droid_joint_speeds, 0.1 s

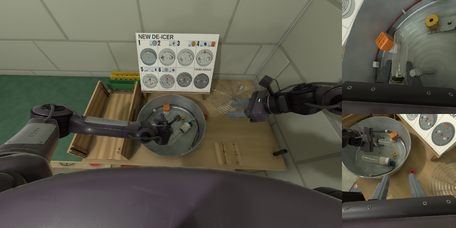R joints 108 97 -111 130 -52 13 -113, 412 -241 250, 32 56 -76, 87 -50 0, 43. L joints 57 32 -108 106 -2 -74 -128, 469 48 42, 72 3 -69, -56 -56 -61, 31. Torso joints 851. Base. Camera 123 -1 686, 51 2 -86, 3 -100 0

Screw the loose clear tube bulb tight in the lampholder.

[0.02, 0.01, 0.03, -0.02, -0.04, 0.04, 0.00, 0.61, -0.89, 0.39, 1.67, 0.08, -1.55, 0.97, 0.57, 0.75, -0.014, 0.000, 0.000, 0.00]
